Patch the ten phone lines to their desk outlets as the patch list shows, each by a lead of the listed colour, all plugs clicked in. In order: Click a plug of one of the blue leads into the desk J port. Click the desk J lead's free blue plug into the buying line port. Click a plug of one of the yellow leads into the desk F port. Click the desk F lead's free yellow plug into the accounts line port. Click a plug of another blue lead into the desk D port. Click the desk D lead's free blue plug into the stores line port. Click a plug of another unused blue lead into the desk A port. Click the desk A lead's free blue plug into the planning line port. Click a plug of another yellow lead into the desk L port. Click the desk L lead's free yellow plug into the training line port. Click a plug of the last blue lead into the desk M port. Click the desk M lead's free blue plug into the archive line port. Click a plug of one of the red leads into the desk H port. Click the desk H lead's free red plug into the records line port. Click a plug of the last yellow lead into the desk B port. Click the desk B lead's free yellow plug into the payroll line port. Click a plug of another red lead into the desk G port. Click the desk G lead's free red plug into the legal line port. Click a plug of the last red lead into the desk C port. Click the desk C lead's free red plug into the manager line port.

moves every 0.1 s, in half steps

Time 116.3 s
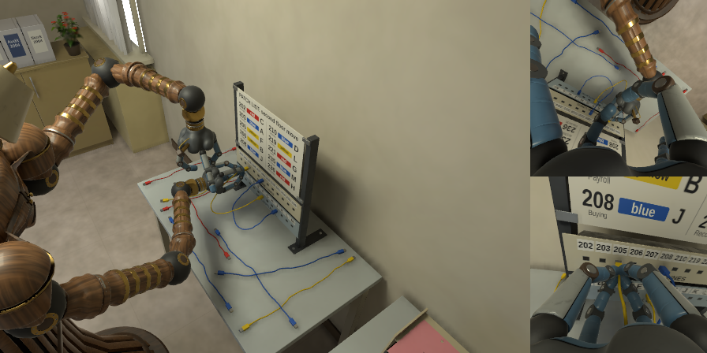C541 R474769565585504553541558430002t500489677i511499679m499511678r489500678e427755424 L443715504500600500409500458021t500520663i646500658m500480663r354500657e356651560

R516496507t500509495i482501489m501483490r516500490e500484514
R514498508t500511493i480501487m501481488r518501488
R517498508t500512493i478500486m501479487r520500487
R517498508
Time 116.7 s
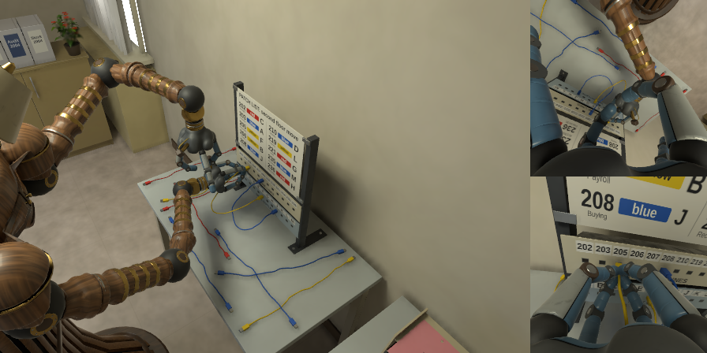C541 R476769566585504553541558430002t500490677i511500678m499511678r489499678e427754425 L443715504500600500409500458021t500520663i646500658m500480663r354500657e356651560

hold
R510498501
R504498499
R503498497
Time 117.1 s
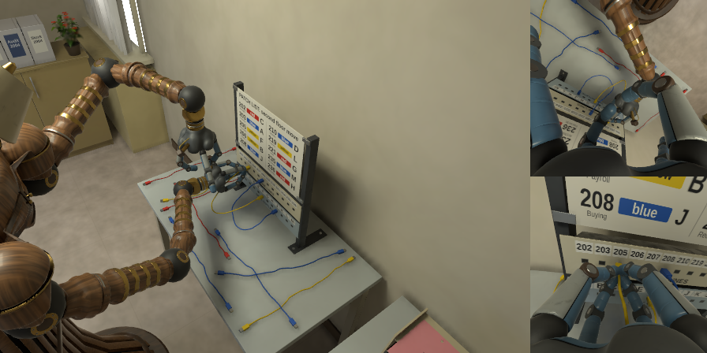C541 R476769566585504553541558430002t500490677i511500679m499511678r489499678e427754425 L443715504500600499409500458021t500520663i646500658m500480663r354500657e356651560

R503498497
R503498497
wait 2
R500498497
R497498494
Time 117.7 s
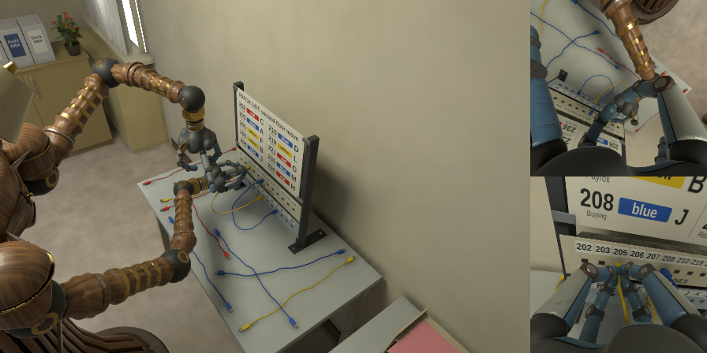C541 R476769566585504553541558430002t500490677i511499679m499511678r489499678e427754425 L443715504500600499409500458021t500520663i646500658m500480663r354500657e356651560

hold
Rt500510494i481501488m501483489r516501489
Rt500505496i488501492m501490493r510501493
Rt500495499i502501497m501503498r497501498
Rt500488501i511501500m501512500r488501501
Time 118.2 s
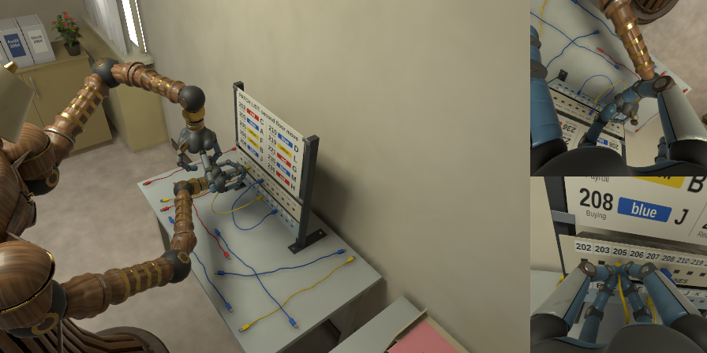C541 R476769566585504553541558430004t500488677i512499678m499511677r489499677e427754425 L443715504500600499409500458021t500520663i646500658m500480663r354500657e356651560

Rt500487502i513501501m501513502r487501502
hold
Rt500497501i505500501
Rm500501500r499500500
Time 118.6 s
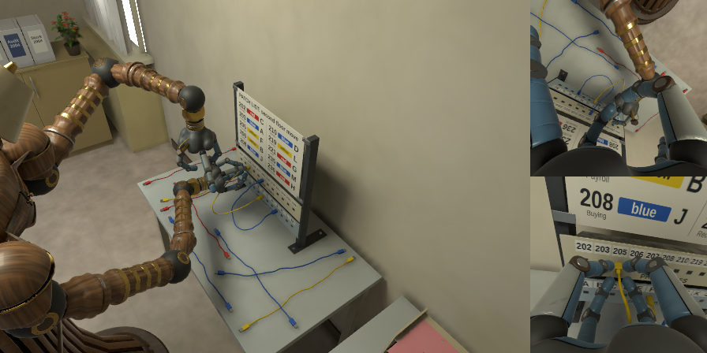C541 R476769565585504553541558430029t500476679i524500679m500524679r476500679e427754425 L443715504500600500409500458021t500520663i646500658m500480663r354500657e356651560

Rt500501500
hold
hold
R487496487t500496500i504500500m500505500r495500500
R473494479
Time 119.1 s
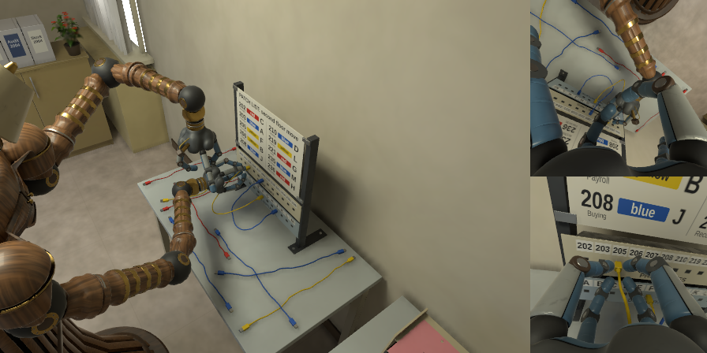C541 R474769564585505553541558430032t500474679i526500678m500526678r474500678e427755424 L443715504500600499409500458021t500520663i646500658m500480663r354500657e356651560

R458492466e501518482
R446484458e504522476
R442466456t500499500e503522477
R445442459e503514483
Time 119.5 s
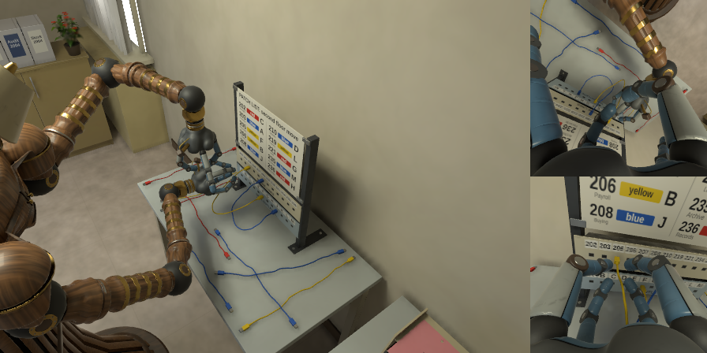C541 R462763556584505553541558430037t500472679i528500679m500528679r472500679e428761418 L443715504500600499409500458021t500520663i646500658m500480663r354500657e356651560

R442426456e504508487
R438422449t500497500i503500500m500503500r497500500e503508489
R432436429503502497500t500494500i507500500m500506500r494500500e500520475
R434456411503500497500e500534458
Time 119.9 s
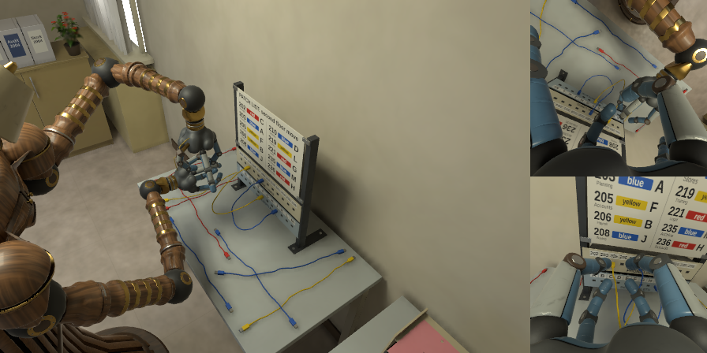C541 R448749543584504554542558431045t500467679i532500678m500532679r468500679e429764412 L443715504500600499409500458021t500520663i646500658m500480663r354500657e356651561

R473480400504498496500e510546431
R516496397507496496500e518552405
R535504402507496496500e516548397
R540506412507498496500e509542401
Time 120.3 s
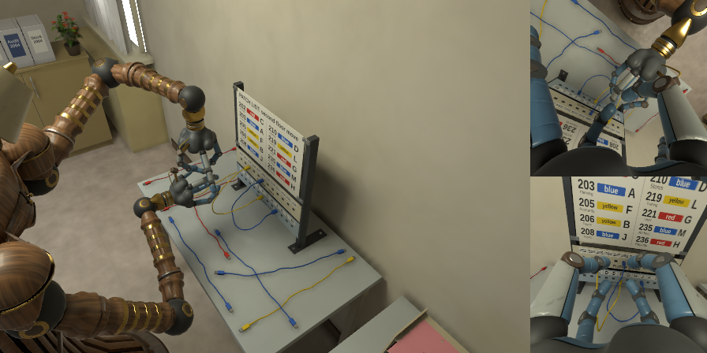C541 R449748524582501557545560434049t500466679i535500679m500534679r466500679e432775392 L443715504500600499409500458021t500520663i646500658m500480663r354500657e356651560

R540506421507498496500e490546402
R537504426508496494500e483542407
R533502434507496493500
R531502438507498493500e475532421
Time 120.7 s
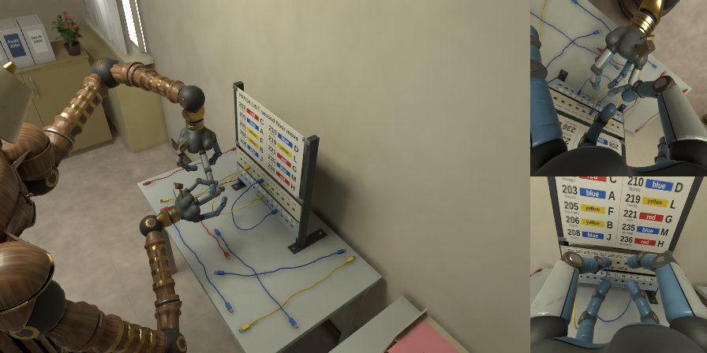C541 R457749507580494560550562440049t500466679i535500679m500534679r466500679e429784371 L443715504500600499409500458021t500520663i646500658m500480663r354500657e356651561

R530502439508498494500e473528425
R530500439508498494500e487518425
R531500441507496493500e500506426
R531500441507496493500e508498426
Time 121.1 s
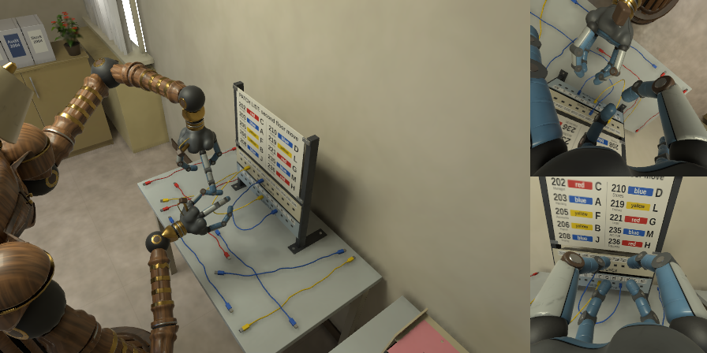C541 R464749494577487562555562445049t500466679i535500679m500534679r466500679e425789354 L443715504500600499409500458021t500520663i646500658m500480663r354500657e356651561

R531498441507498493500e517492429
R531500438507498493500e523484426 L500502494503498497500
R535500428508496492500e530476414 L500508489507496493500
R540500421508494492500e531468404 L500512486508494489500
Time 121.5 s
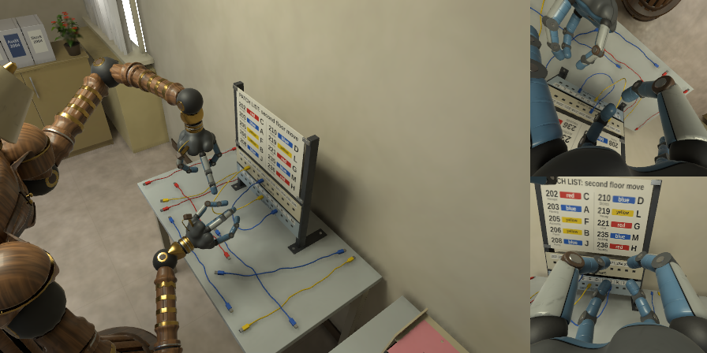C541 R470749479574478563561562450049t500466679i535500679m500534679r466500679e429785336 L443717503504600503410504456021t500520663i646500658m500480663r354500657e355650560

R545502412510494493500e530460397 L503522477511488483500e504512504
R551504401511494492500e527448385 L506542463518476470500e517530506
R557506393508492492500e521442380 L511562446520468460500e533528499
R558508391507492493500e513438383 L513572436516464459500e558552496
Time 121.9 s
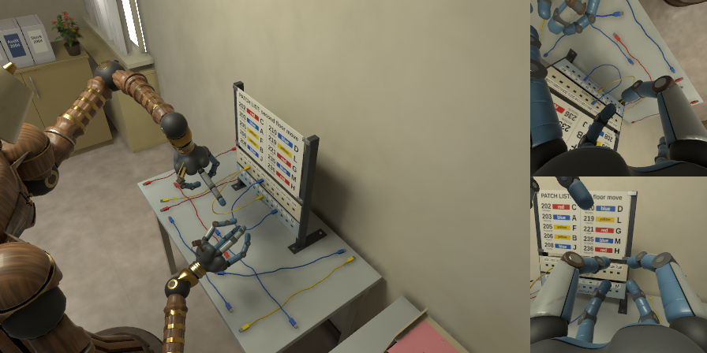C541 R479749461570471566566562457049t500466679i535500679m500534679r466500679e434775310 L446726497521596515421526444021t500521663i646500658m500480663r354500657e359654561

R557510393507494496500e506434393 L514578432508462463500e581564490
R558514391506494500500e500428395 L520588429499458473500
R561516385504492501500e496422394 L523594426487456484500
R562520381500492503500e493416400 L524594425476454501500
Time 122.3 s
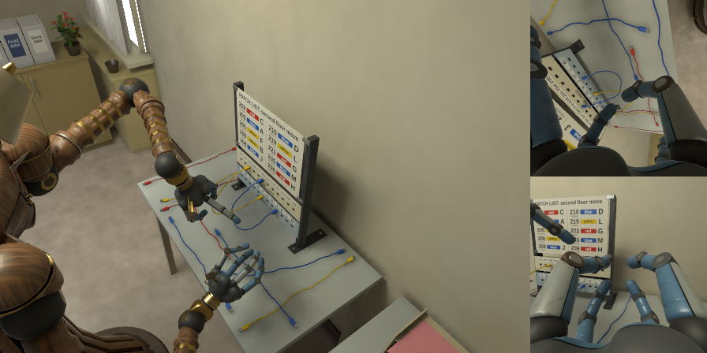C541 R493753433565467569569563465049t500466679i535500679m500534679r466500679e433759286 L451747480532592523453537419021t500521663i646500658m500480663r354500657e378668556

R559520384499492504500e493412411 L524592428467454516500
R554518395500492506500e496414428 L524596434463454525500
R547518408499494507500e499422445 L521598439465456530500
R537516426499496507500e500438460 L516596453473466527500
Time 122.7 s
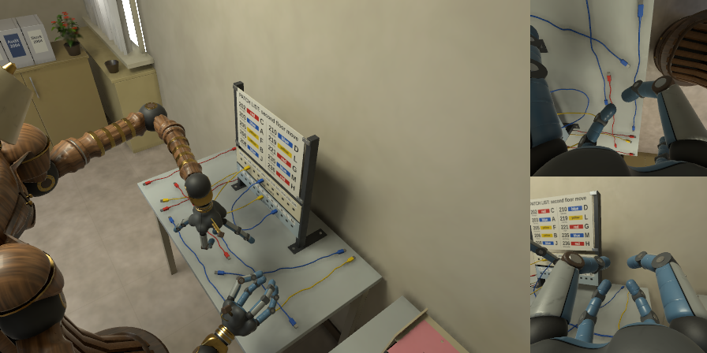C541 R503757412563471572568566468049t500466679i535500679m500534679r466500679e431740269 L455766466510599509478510403021t500521663i646500658m500480663r354500657e393689548

R528512443499496504500 L511592469482476518500
R518506462499498504500 L506588480490486507500
R510504479 L500588489496492501500
R503500492 L499586496e501550490
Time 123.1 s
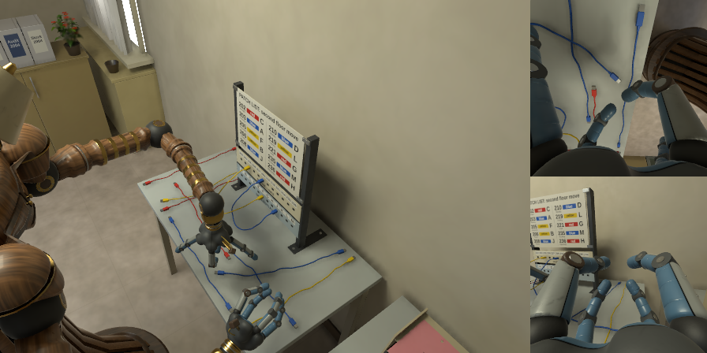C541 R508760403562473574566568469049t500466679i535500679m500534679r466500679e430733264 L457790460499600501491500400021t500521663i646500658m500480663r354500657e396705544

L499586501500500497500e499540493
R497498500 L499582501
L497574500
L496554501
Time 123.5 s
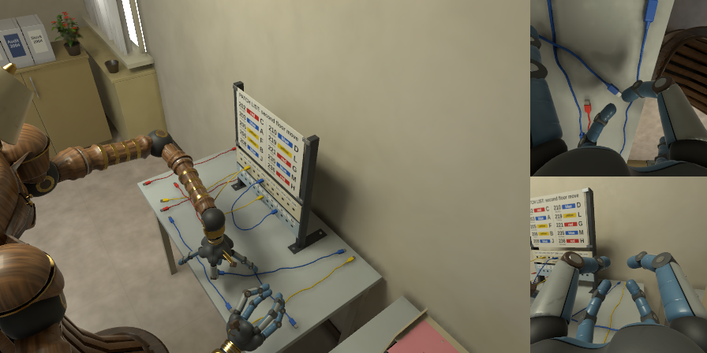C541 R508760402563473573566568468049t500466679i535500679m500534679r466500679e430733264 L457806460499600501491501400021t500521663i646500658m500480663r354500657e396715541

L497534503
L499514501
L497502500
hold
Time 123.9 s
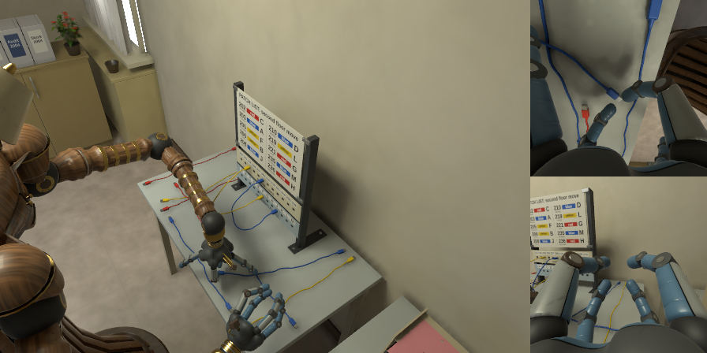C541 R508760403562473573566568469049t500466679i535500679m500534679r466500679e430733264 L457810460500600501491501400021t500521663i646500658m500480663r354500657e395718541

hold
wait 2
R497498503 L497498503
R496498504 L497500506e501494501
R496498504
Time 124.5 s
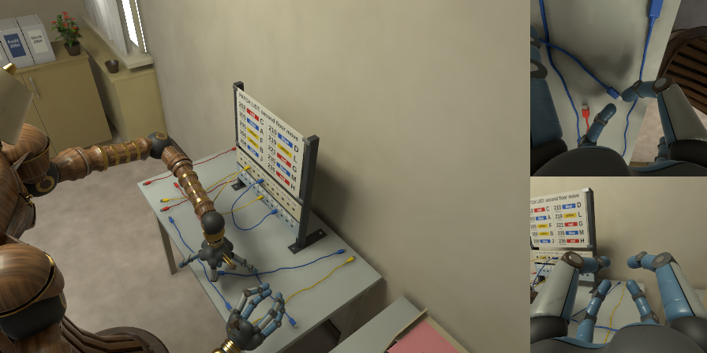C541 R508760403562473573566568469049t500466679i535500679m500534679r466500679e430733264 L457811461500600501491501400021t500521663i646500658m500480663r354500657e395717541

hold
hold
L499508504
L499520510
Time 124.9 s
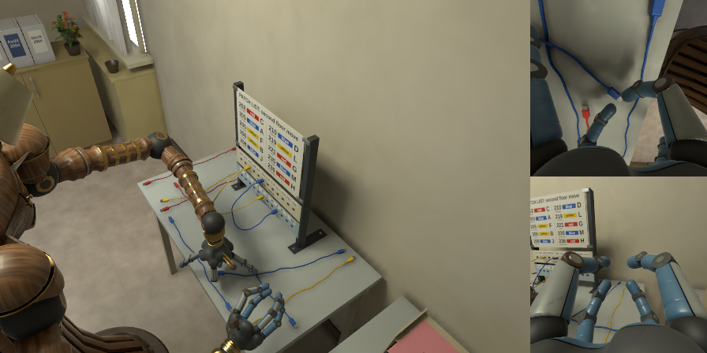C541 R508760403562473573566568469049t500466679i535500679m500534679r466500679e430733264 L457812462500600501491501400021t500521663i646500658m500480663r354500657e395717541

L499528513
L500526511499500499500
L499522507
L497518503
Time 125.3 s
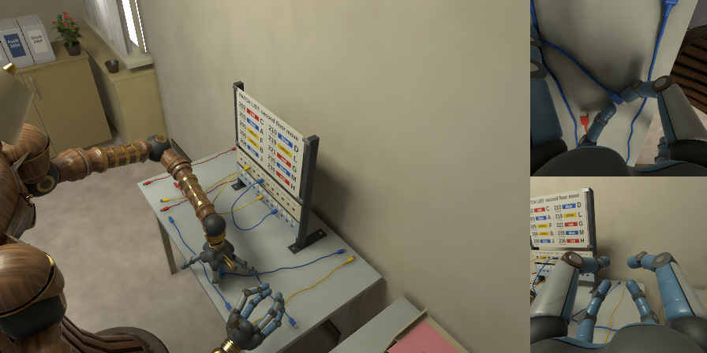C541 R508760403562473573566568469049t500466679i535500679m500534679r466500679e430733264 L457817463500600500491500400021t500521663i646500658m500480663r354500657e393721542

L497516500
L497512500t500497500m500503500e504500496
L497506500t500495500m500505500e504498496
hold
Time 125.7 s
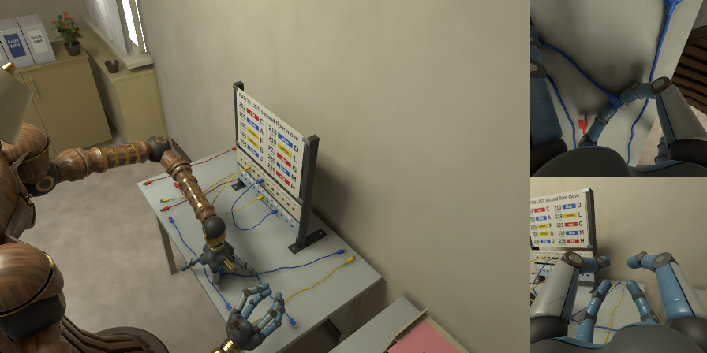C541 R508760403562473573566568469049t500466679i535500679m500534679r466500679e430733264 L457820463501600500491500400015t500517662i646500657m500483662r354500657e393721541

Lt500496500m500504500
Lt500498499i499500501m500503498r501500501
Lt500495496i495500505m500508494r506500505
Lt500491494i492500506m500514490r508500506
L499502501t500491494i493500506m500514490r508500506
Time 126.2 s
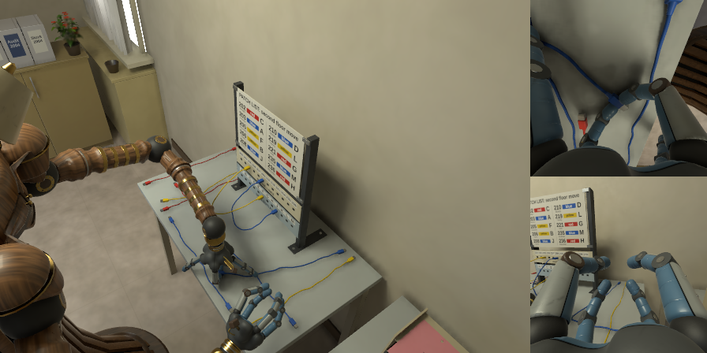C541 R508760403562473573566568469049t500466679i535500679m500534679r466500679e430733264 L457820463501600500491500400010t500515662i645500659m500485661r359500662e393722541

Li492500506r508500506
Lr508500506
L496500501i492500506r508500505
L496490501r508500505
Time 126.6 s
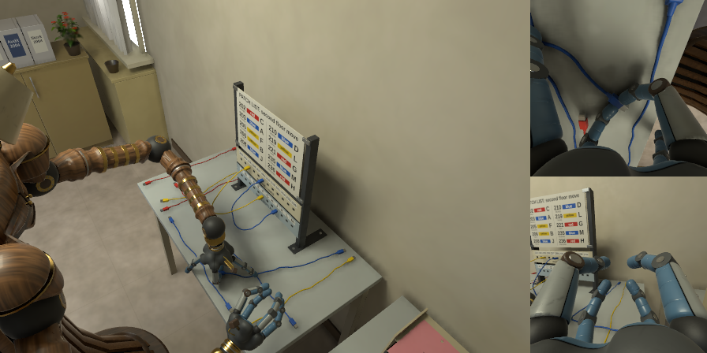C541 R508760403562473573566568469049t500466679i535500679m500534679r466500679e430733264 L458820463502600500491500400009t500514661i643500660m500485661r369500669e393722541

L496478501i492500506r508500505
L499462504i492500506r508500505
L501446510i492500505r509500504e503470508
L503422517i492500505r507500504e503452514
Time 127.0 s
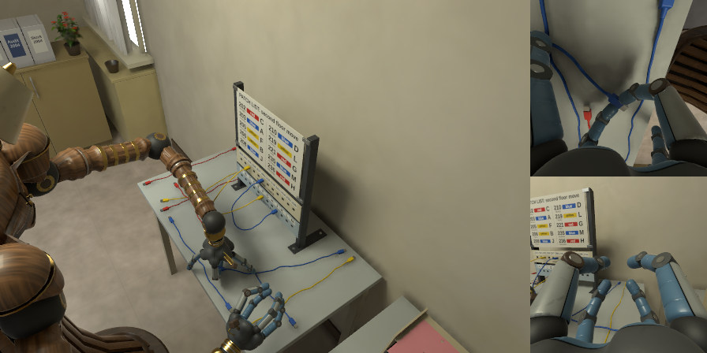C541 R508760403562473573566568469049t500466679i535500679m500534679r466500679e430733264 L458812464501600500491500400009t500514662i633500667m500485661r379500674e393717543

L506400523501502501500i492500505r505500503e500444517
L507392530504514501500i492500505e501434516
L510394535508528500500i492500504e504420513
L513408541517544497500i492500504r501500500
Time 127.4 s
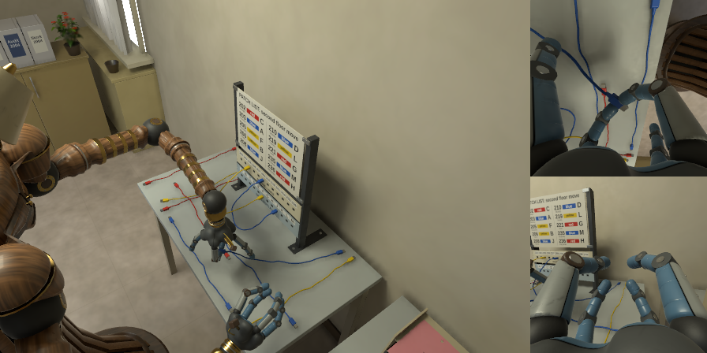C541 R508760403562473573566568469049t500466679i535500679m500534679r466500679e430733264 L460790471501600503480504402009t500514662i623500673m500485661r384500677e393702547

R496498501500498500500 L516424547524560496500i493500504
R487498513500496500500 L514440548530566499500e513426496
R477498528500494500500 L513450547530564501500e513424490
R459498549500490500500e524510521 L511454545530564504500e508432492
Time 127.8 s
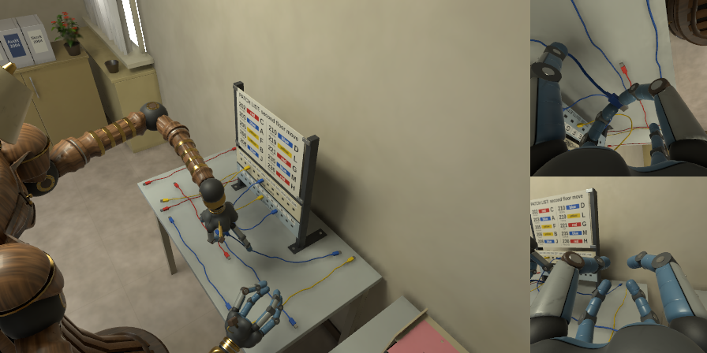C541 R506760406560473575567568471049t500466679i535500679m500534679r466500679e431733265 L464776481509597521438522425009t500514662i617500676m500485661r384500677e394685547

R442498572500484500500e534514531 L514454545527564507500e503438492
R429496590501478499500e540520542 L514452545523562514500e499442493
R421496599501476499500e542524551 L513452547518562521500e496446496
R418496602501476499500e547524558 L514454548514564525500e490454499
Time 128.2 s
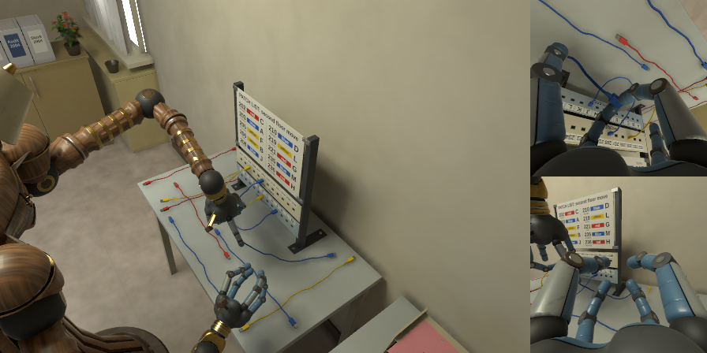C541 R491760425549472583571568481049t500466679i535500679m500534679r466500679e439738273 L468765492513594532408524468009t500514662i617500677m500485661r384500677e393672546

R417496603501474499500e548526565 L514456545508564528500e487462501
R417498603501474499500e548526571 L513458544504556527500e487470501
R418498602501474499500e547526575 L510462538503548523500e489478503
R426498593501476499500e542522574 L507474527500536517500e492490503
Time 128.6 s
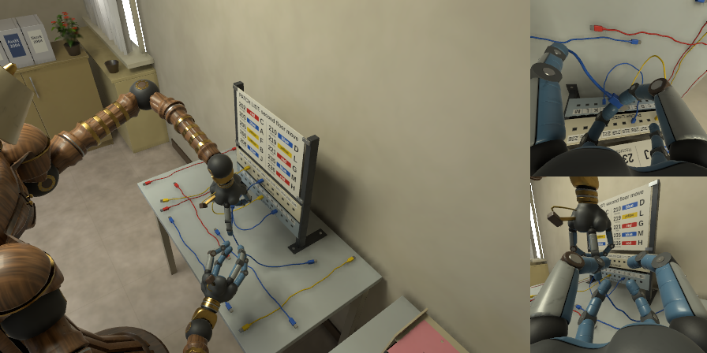C541 R473759449532470590574568496049t500466679i535500679m500534679r466500679e448744288 L471756501509595531401505512009t500514662i617500677m500485661r384500677e390664547

R435498579501480499500e537518568 L504484516499522510500
R453496555500486500500e527510552 L500492506499510504500
R472498534500492500500 L499496501
R486498514500496500500
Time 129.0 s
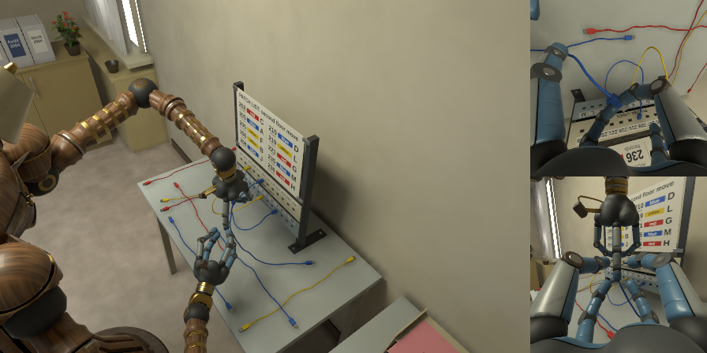C541 R463759462522469593574567505049t500466679i535500679m500534679r466500679e454748298 L472754503507595530403500523009t500514662i617500677m500485661r384500677e389663547

hold
hold
hold
hold
hold
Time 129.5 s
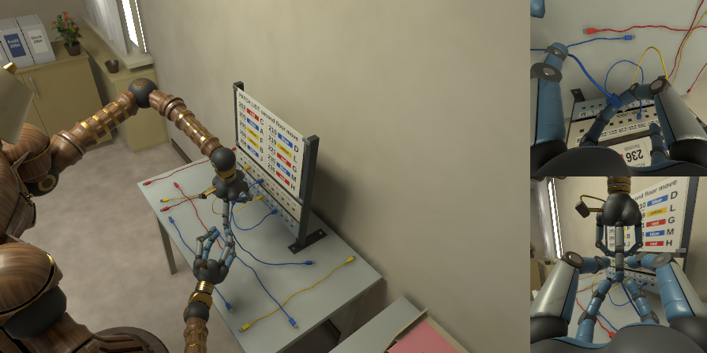C541 R462759463521469593574568505049t500466679i535500679m500534679r466500679e454748299 L472754503507595530402500522009t500514662i617500677m500485661r384500677e389663547

R499500499
L497498500
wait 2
R501494513t500505500i496500500m500495500r505500500 L496502490
R507490530 L493506479
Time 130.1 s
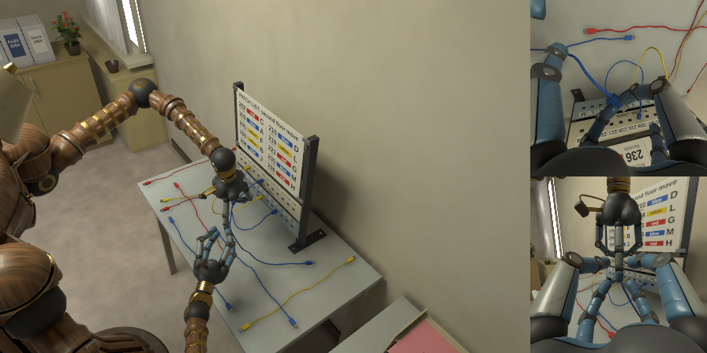C541 R463759464521469593574567505047t500467679i534500679m500533679r466500679e454748300 L472755502507595530402500522009t500514662i616500677m500485661r384500677e389663547

R510486549t500505500i495500500m500495500r505500500 L490508470
R513486564499500499500t500505500i495500500m500495500r505500500e520516557 L492510466
R513498564i495500500r504500500 L492508469500502500500
R508508557t500502499i497500499m500497499r503500499 L492506475
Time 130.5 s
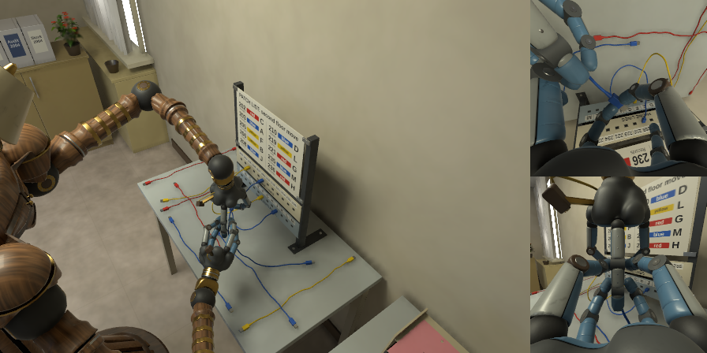C541 R466757475521470593574567505035t500473679i529500679m500528679r472500679e458752310 L471757496507595530403500522009t500514662i616500677m500485661r384500677e392665545

R506510545500500500500t500506497i491500496m500490496r510500496
R504506535t500500501i499500500m500499500r501500500 L496500496
R501500527t500499501
R501496518t500499501i502500502m500502502r498500502
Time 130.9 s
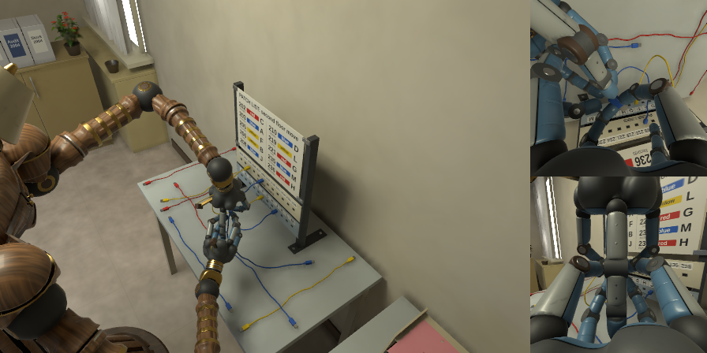C541 R468759485521469593574567506029t500475679i525500678m500524678r476500678e459755318 L470757494507595530403500523009t500514662i616500677m500485661r384500677e393665544

R500496508t500505500i497500501m500497501r503500501
Rt500505500
Rt500505500i495500500m500495500r505500500
Rt500505500i495500500m500494500r505500500
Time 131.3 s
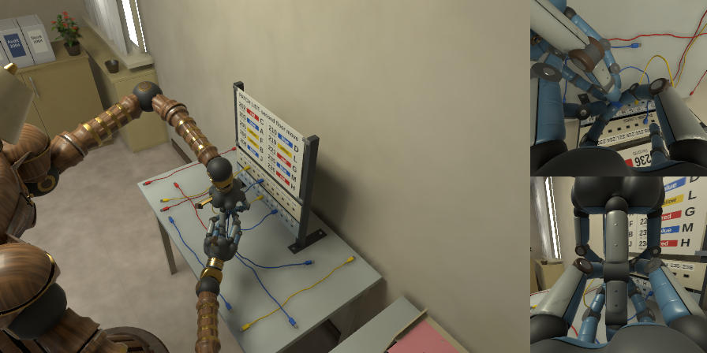C541 R468758486521470593574567505021t500480679i522500679m500521679r479500679e459755319 L470757494507595530403500523009t500514662i616500677m500485661r384500677e393665545

Rt500505500i495500500m500494500r505500500
Rt500505500i494500500m500494500r506500500
Rt500501500i494500500m500494500r506500500
Ri494500499m500499499r501500499
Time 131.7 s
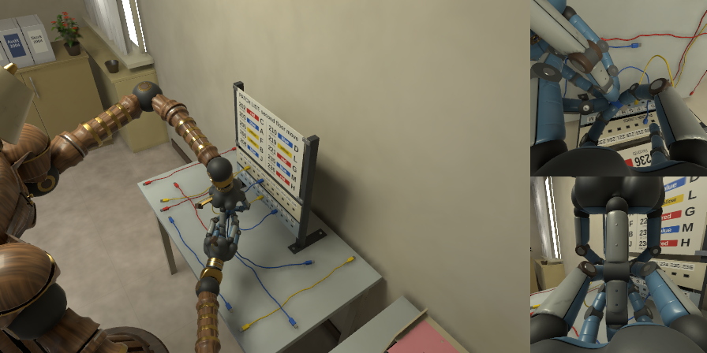C541 R468759486521470593574567505012t500484679i516500680m500516680r484500680e459755319 L470757494507595530403500523009t500514662i616500677m500485661r384500677e393665545

Rt500502499i498500499m500497498r503500498
Rt500507496i492500495m500490494r510500494
R499498501t500507497m500491496r510500496
Rm500492496
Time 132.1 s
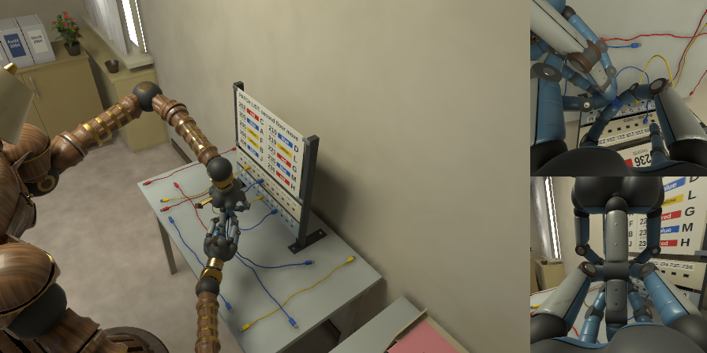C541 R468759486521470593574567505004t500488677i511500677m500511678r488500678e459755319 L470757494507595530403500523009t500514662i616500677m499485661r384500677e393665545

Ri494500497m500492496r508500496
Rt500504497i493500496m500491495r509500495 L497500497499500501500
Rt500505497i491500495m499490494r510500494 L497500497487500504500
Rt500506497i490500495m499489494r511500494 L499498499475500506500e475524525
